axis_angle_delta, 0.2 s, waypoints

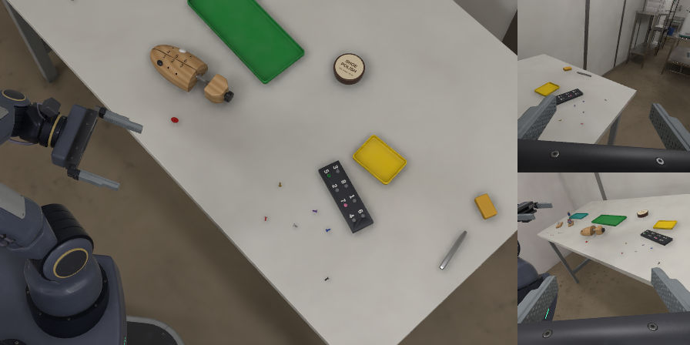R 465 -65 279, -18 94 -28, 96 10 -25, 110. L 169 366 303, 96 -20 -21, -19 -98 3, 110. Camera 511 -207 1767, -6 36 -93, 99 11 -2

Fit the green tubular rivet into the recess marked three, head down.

stay
